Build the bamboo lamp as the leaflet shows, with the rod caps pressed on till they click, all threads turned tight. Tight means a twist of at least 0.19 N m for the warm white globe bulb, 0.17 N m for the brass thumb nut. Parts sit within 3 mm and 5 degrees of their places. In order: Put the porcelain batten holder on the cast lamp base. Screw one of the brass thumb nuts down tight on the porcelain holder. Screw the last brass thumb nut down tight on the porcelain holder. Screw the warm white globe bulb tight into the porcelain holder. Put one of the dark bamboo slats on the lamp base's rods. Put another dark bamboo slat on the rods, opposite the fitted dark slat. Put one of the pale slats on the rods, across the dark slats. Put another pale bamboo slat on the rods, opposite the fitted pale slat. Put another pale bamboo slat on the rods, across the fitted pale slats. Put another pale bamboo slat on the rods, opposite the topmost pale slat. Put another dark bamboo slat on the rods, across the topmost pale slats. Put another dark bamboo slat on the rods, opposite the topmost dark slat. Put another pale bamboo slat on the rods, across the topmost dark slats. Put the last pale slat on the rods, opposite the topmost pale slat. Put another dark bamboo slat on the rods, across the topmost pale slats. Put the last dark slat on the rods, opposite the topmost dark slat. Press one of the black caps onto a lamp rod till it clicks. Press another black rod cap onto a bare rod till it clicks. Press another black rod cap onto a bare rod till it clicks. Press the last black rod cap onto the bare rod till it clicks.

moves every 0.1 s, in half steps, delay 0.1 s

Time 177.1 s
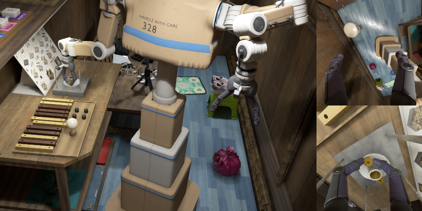C535 R395762669500600499420500559018t500481645i500515645e450688634 L580662474500600500408500540126t500575646i500426647e617585511

R502498499500416500500
R503498500500392500500
R502498503500386500500
R502498503500390500500
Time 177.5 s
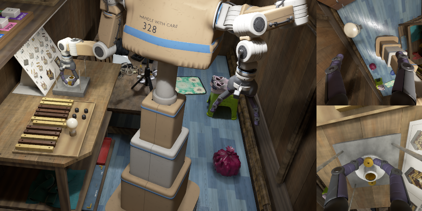C535 R395762668500600500401500514022t500478645i500517646e452688635 L580662474500600500408500540126t500575646i500426647e617585511

R501498502498400501500t500502501i500499501
R501498502498438501500t500502500i500495499
R500498503498486501500t500512496i500481492
R500498503500544500500t500521491i500470484
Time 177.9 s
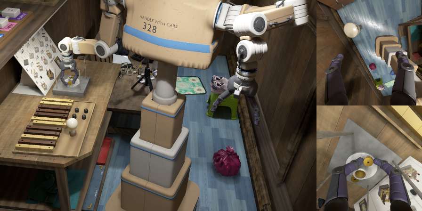C535 R395762668500600500414500449022t500478646i500517646e453688639 L580662474500600500408500540126t500575646i500426647e617585511

R500498503500586500500t500523489i500468481
R500498503500606500500t500524489i500467482
R501496502500608500500t500518493i500474488
R501496502500610500500t500511496i500483493
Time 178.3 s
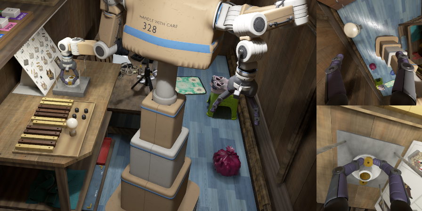C535 R395762668500600499400500496017t500480645i500514645e452688636 L580662474500600500408500540126t500575646i500426647e617585511

R501498504500602500500t500507498i500488496
R503498505502566499500t500502499i500495498
R505498504502522499500t500499500i500500499
R504498502500462500500t500498499i500501499
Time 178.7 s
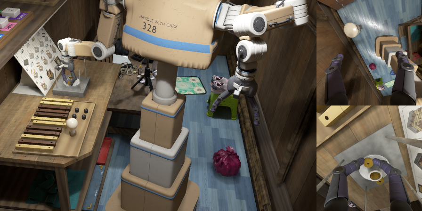C535 R395762668500600500419500559018t500480645i500516646e450688633 L580662474500600500408500540126t500575646i500426647e617585511

R503498500500414500500t500499500
R503498500500394500500
R501498502500388500500
R501498502500390500500i500498500
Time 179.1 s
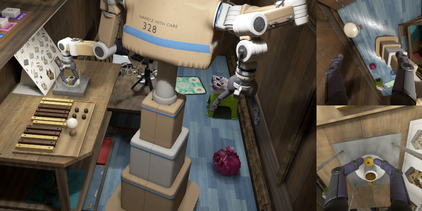C535 R395762669500600500401500515022t500478645i500517645e452688635 L580662474500600500408500540126t500575646i500426647e617585511

R501498502498396501500i500499500
R501498502498436501500
R500498503498474501500
Rt500501499
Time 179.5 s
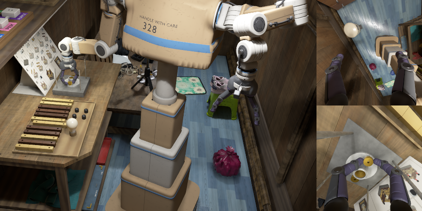C535 R395762668500600500414500449023t500478645i500517646e453688639 L580662474500600500408500540126t500575646i500426647e617585511

Ri500498499
Rt500500501i500499500
R501498502500504500500t500505499i500493498
R501498502500512500500t500509498i500488496
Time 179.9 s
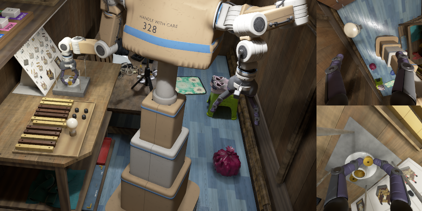C535 R395762669500600500415500447023t500477645i500517645e453688639 L580662474500600500408500540126t500575646i500426647e617585511

R501498502500546500500t500511497i500486495
R501498502500584500500t500511497i500485495
R500498500500604500500
R500498500500606500500t500510496i500484494
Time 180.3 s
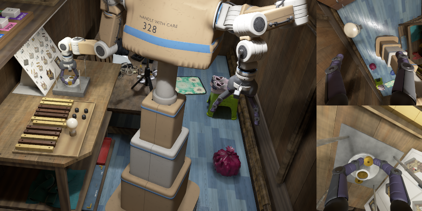C535 R395762669500600500403500478018t500480645i500515645e453688637 L580662474500600500408500540126t500575646i500426647e617585511

R501498502500608500500t500511496
R501498504500602500500t500509497i500487495e483498483
R503500508500566497500t500502500i500496499
R506500508502520499500t500497501i500502500
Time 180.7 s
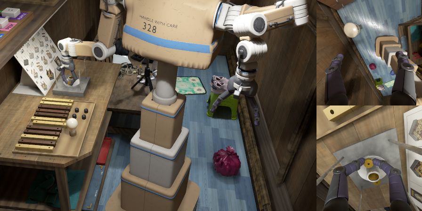C535 R394762668499600499414500552016t500482645i500514645e450688633 L580662474500600500408500540126t500575646i500426647e617585511

R507498510502464499500t500495500i500503500
R507498507500420500500
R504498502500422500500t500498500
R500498500500444500500t500502501
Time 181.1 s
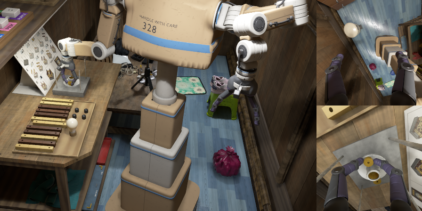C535 R395762669500600499407500537024t500478645i500518646e451688634 L580661474500600500408500540126t500575646i500426647e618585511

R500498500500458500500
R501498502500462500500t500502500
R501498502500464500500
R501498502498458501500
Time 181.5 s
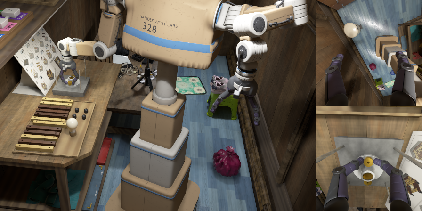C535 R395762668500600500400500502022t500479646i500518645e452688635 L580662474500600500408500540126t500575646i500426647e617585511

R500500503498434501500
R500498503500414500500t500499500i500498501
R500498503500440500500t500509497i500489496
R500498503498486501500t500519493i500476489
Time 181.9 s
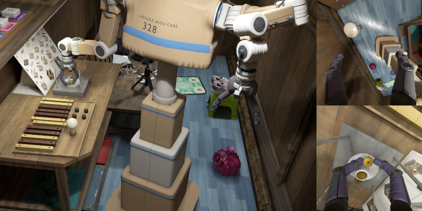C535 R395762668500600500409500458023t500478646i500517646e453688637 L580662474500600500408500540126t500575646i500426647e617585511

R500498503498544501500t500522491i500472486
R498498501500584500500t500522490i500471485
R498498501500604500500t500524489i500468482
R500498503500610500500i500469483
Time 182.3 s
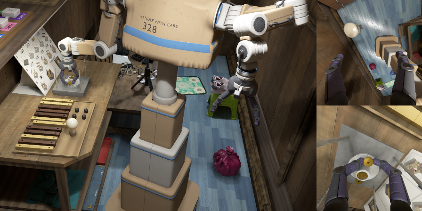C535 R395762668500600500401500485017t500481645i500515645e452688636 L580662474500600500408500540126t500575646i500426647e617585511

R501498502500612500500
R501496502502600499500t500517493i500476489
R500498500502568499500t500506498i500491497
R500498500500528500500t500499500i500501500
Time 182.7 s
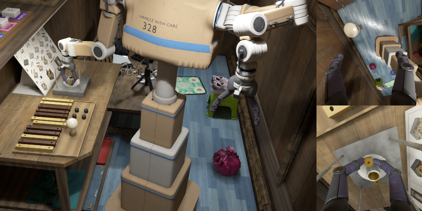C535 R395762669500600500414500551017t500481645i500515645e450688633 L580662474500600500408500540126t500575646i500426647e617585511

Rt500497500i500502500
R505498504500502500500
hold
R501498502500494500500
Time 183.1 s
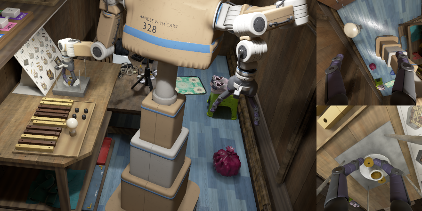C535 R395762669500600500421500562022t500479645i500518646e450688633 L580662474500600500408500540126t500575646i500426647e617585511

R501498502500456500500t500501500
R501498502500414500500i500498499
R501498502500394500500
R501498502500388500500t500502500
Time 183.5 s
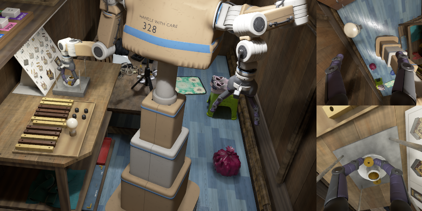C535 R395762669500600500406500535022t500479645i500518645e451688634 L580662474500600500408500540126t500575646i500426647e617585511

R501498502498390501500i500499500
R501498502498398501500i500497500
R500498503498436501500t500512496i500483494
R498498501498486501500t500521491i500471486
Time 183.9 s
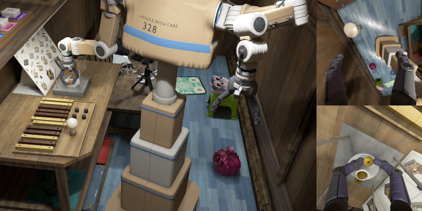C535 R395762669500600500410500457021t500479646i500517645e453688638 L580662474500600500408500540126t500575646i500426647e617585511

R498498501498544501500t500521491i500471485
R500498500500586500500t500519493i500476489
R500498500500604500500t500516494i500480491
R501498502500604500500t500519493i500477489
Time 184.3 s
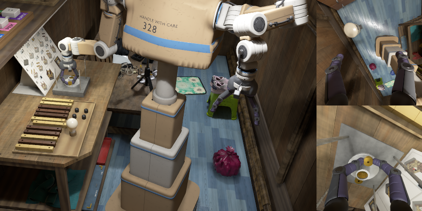C535 R395762669500600500403500477017t500480645i500514645e452688636 L580662474500600500408500540126t500575646i500426647e617585511

R501498504500582500500t500520492i500474487
R501498509500556500500t500519491i500473485
R503498510502542499500t500518492i500474486
R505498514502540499500t500514494i500478489
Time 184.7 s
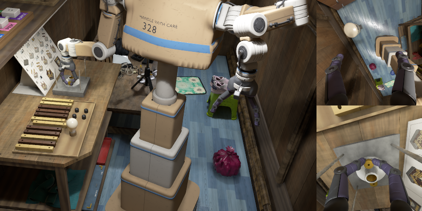C535 R395762667499600499406500533012t500484645i500513645e451688633 L580662473500600500408500540126t500575646i500426647e617585511

R505496514502540499500t500512495i500480491
R508496514502538499500t500508497i500485494
R509498513502526499500t500503499i500495498
Rt500499500i500501500
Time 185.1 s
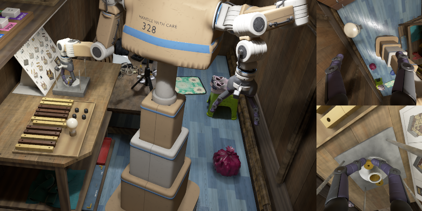C535 R394762667500600499418500557011t500485644i500512645e449688633 L580662474500600500408500540126t500575646i500426647e618585511

R510498510500492500500t500498500i500502500
R509498509500474500500t500498499i500501499
R505498507500466500500
R502498503500464500500t500501499
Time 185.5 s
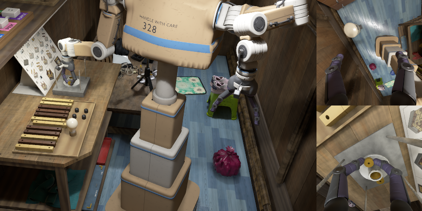C535 R395762668500600499415500553021t500480645i500517646e450688633 L580662474500600500408500540126t500575646i500426647e617585511

R501498502500462500500
R500498500500458500500i500498499
R501498502501434502500t500502500
R501498502501406502500i500498499
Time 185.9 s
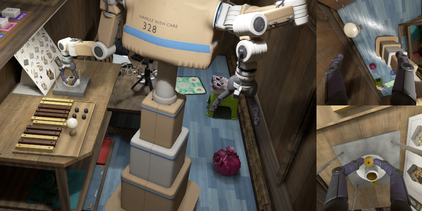C535 R395762669500600500404500527021t500480644i500517645e451688634 L580662474500600500408500540126t500575646i500426647e617585511

R501498502500390500500
R500498503498398501500i500498500
R499498506498438501500t500512496i500485495
R500498503498488501500t500521491i500473487
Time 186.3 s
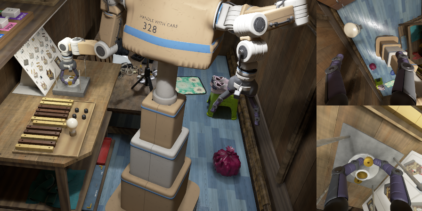C535 R395762668500600500410500457021t500479645i500517644e453688638 L580662474500600500408500540126t500575646i500426647e617585511

R498498501500542500500t500521491i500473487
R498498501500584500500t500521491i500472486
R500498500500604500500t500522490i500471485
R500498500500604500500
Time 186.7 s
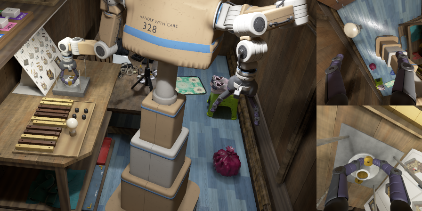C535 R395762669500600500403500477017t500481645i500515644e453688637 L580662474500600500408500540126t500575646i500426647e617585511

R501498502500492500500
R501498509
hold
hold
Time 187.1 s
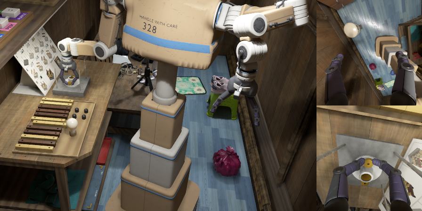C535 R395762667500600500400500491014t500483644i500513644e452688636 L580662473500600500408500540126t500575646i500426647e617585511

hold
R499498513500498500500t500518492i500476488
R500498514500494500500t500508497i500489496
R500498517501484502500t500499500i500501500
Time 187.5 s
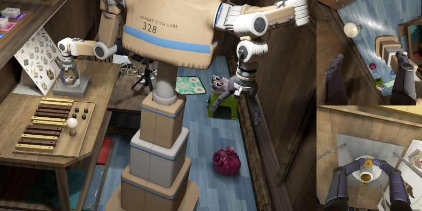C535 R395762668500600499400500491015t500482644i500514644e452688636 L580662474500600500408500540126t500575646i500426647e618585511

R500498517501474502500t500498500i500502500
R500498517501468502500
R500500510500468500500
R502500506502468499500i500497499
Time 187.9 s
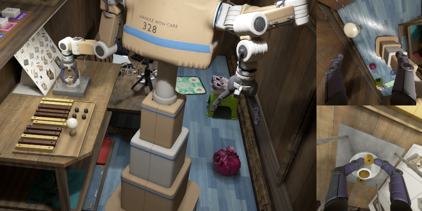C535 R395762670499600500404499472022t500480645i500518645e452688637 L580661474500600500408500540126t500575646i500426647e617585511

R502498503500468500500t500501500
R504498502500468500500i500496499
R501498502500470500500
R501498502500480500500t500502500i500495499
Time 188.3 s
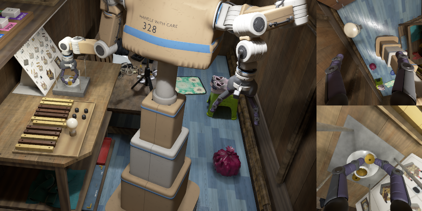C535 R395762670500600500413500451022t500480645i500518645e453688639 L580662474500600500408500540126t500575646i500426647e617585511

Ri500495498
Ri500494498
Rt500503499
Rt500504501i500501501
R501498504500502500500t500503501i500502501
R501498504500504500500t500503501i500502501
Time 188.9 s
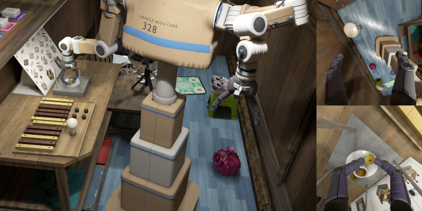C535 R395762670500600500416500446022t500481645i500519646e453688639 L580662474500600500408500540126t500575646i500426647e617585511

R500500503500506500500t500504498i500491498
R497500502500508500500t500513494i500478492
R497500502500516500500t500520489i500467483
R500498503498526501500t500520490i500469484
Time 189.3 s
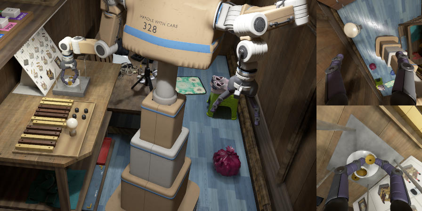C535 R395762670500600500414500450018t500484645i500518646e453688639 L580662474500600500408500540126t500575646i500426647e617585511

R501498502498532501500t500519492i500472487
R501498502500532500500t500521490i500469484
R501498502500532500500t500523489i500466482
R500498503500532500500
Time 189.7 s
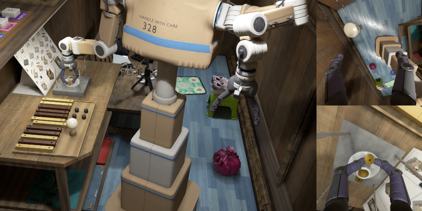C535 R395762670500600500405500468017t500484645i500517645e452688638 L580662474500600500408500540126t500575646i500426647e617585511

R500498500500526500500i500467483
R501498494499516498500t500520490i500473486
R503498493499512498500t500517492i500478489
R501498494500510500500t500515493i500480491
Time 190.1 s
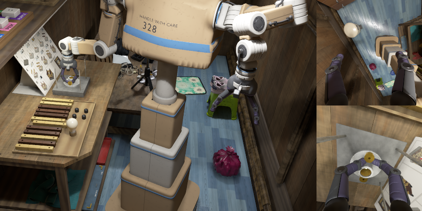C535 R395762672500600500401500486011t500485645i500513645e452688637 L580661474500600500408500540126t500575646i500426647e617585511

R501498494500510500500t500514494i500482492
R501498494500512500500t500514494i500483492
R501498494498518501500t500513495i500484493
R501498494498526501500
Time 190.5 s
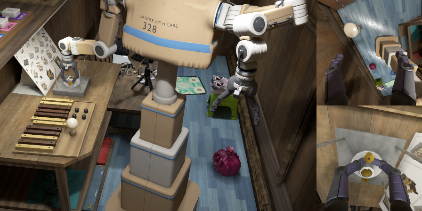C535 R395762671500600501400500495013t500484645i500513645e452688637 L580662474500600500408500540126t500575646i500426647e617585511

R501498494499532498500i500485494
R501498494499532498500t500512495i500486494
R500498493500524500500i500487494
R499498491498516501500i500487495
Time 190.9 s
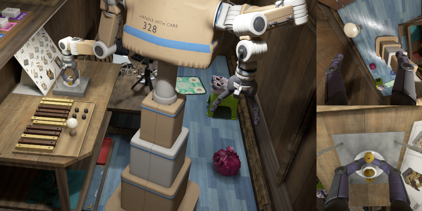C535 R396762672500600500401500516012t500485645i500513645e451688636 L580662474500600500408500540126t500575646i500426647e617585511

R497498492498512501500t500510496i500489496
R497498492500510500500
R496498491500510500500i500490496
R496498491497510500500i500492497
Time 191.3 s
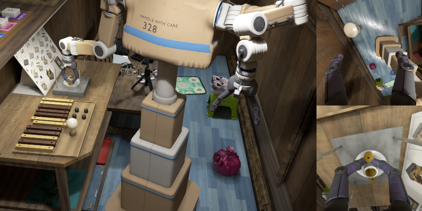C535 R396762672500600501404499527011t500485645i500512645e451688636 L580662474500600500408500540126t500575646i500426647e617585511

R496498491497510500500t500508497i500493497
R496498491500510500500
R496498491500510500500i500494498
R496498491498510501500t500508497
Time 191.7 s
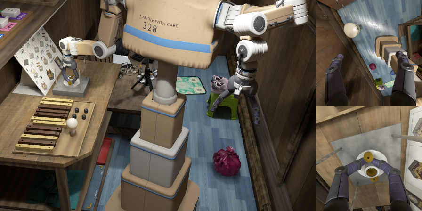C535 R396762672500600501406500534011t500485645i500512645e451688635 L580662474500600500408500540126t500575646i500426647e617585511

R500498500500498500500
hold
hold
hold
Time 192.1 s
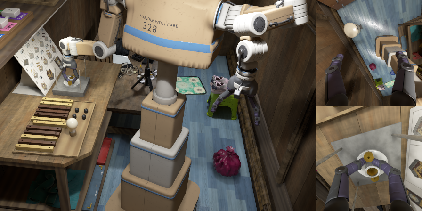C535 R396762672500600501406500534011t500485645i500513645e451688636 L580662474500600500408500540126t500575646i500426647e617585511

hold
R501498502t500507497i500494498
hold
hold
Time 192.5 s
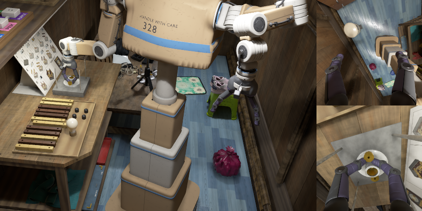C535 R396762672500600501406500534011t500485645i500513645e451688635 L580662474500600500408500540126t500575646i500426647e617585511

hold
Rt500506498
Rt500503499i500497499
R499498498t500499500i500501500
Rt500497500i500503500
Rt500496500i500505500
Rt500492500i500510501
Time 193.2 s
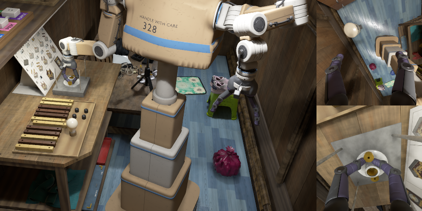C535 R396762672500600501406500534014t500483645i500514645e451688635 L580662474500600500408500540126t500575646i500426647e617585511

Rt500492500i500511501
R500498503i500508501
Rt500499501i500503501
R501498502
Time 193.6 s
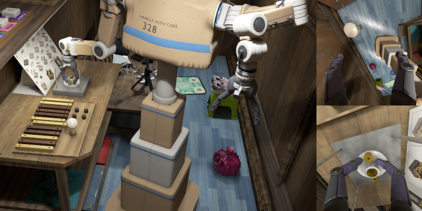C535 R396762671500600501406500534033t500475645i500524646e451688635 L580662474500600500408500540126t500575646i500426647e617585511

R502496499
R500494497
R499494496498500501500
R499490496
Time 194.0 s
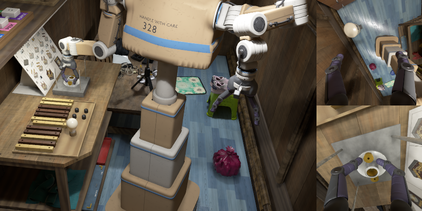C535 R396761671500600501406500534033t500475646i500525647e451688635 L580662474500600500408500540126t500575646i500426647e617585511

R501486494
R500488497
hold
R501498502
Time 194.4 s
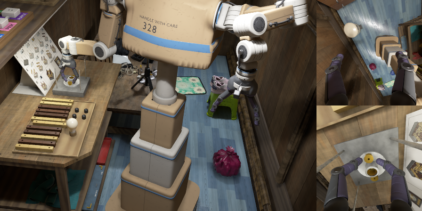C535 R395759670500600500406500534033t500475646i500525647e452688634 L580662474500600500408500540126t500575646i500426647e617585511

hold
hold
R497488500499502498500
R490476497499504498500t500498500i500502500
R487472485500510500500t500486500i500514500
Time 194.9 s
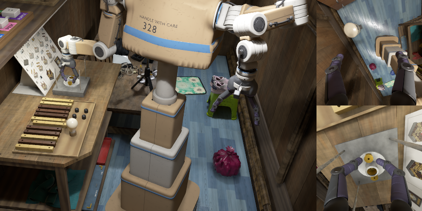C535 R395758669500600500406500535033t500475646i500525647e452688635 L580662474500600500408500540126t500575646i500426647e617585511

R488478469498516501500t500485500i500514500
R507484451498512501500i500511500
R528486436500502500500
R537486417500484500500
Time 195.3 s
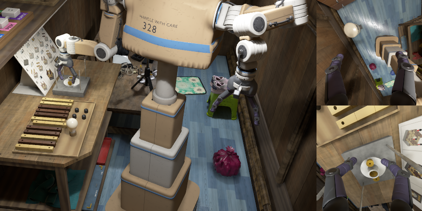C535 R395754661500600500409500542061t500461646i500538647e453689633 L580662474500600500408500540126t500575646i500426647e617585511

R535484401500464500500
R524484392500448500500
R517486385497438500500
R515486379497434500500
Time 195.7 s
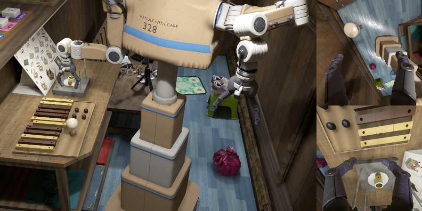C535 R401751640500600501401499515062t500460646i500539647e467689629 L580662474500600500408500540126t500575646i500426647e617585511

R517486382497434500500
R522486379497432500500
R526486381497432500500
R529486386499434498500
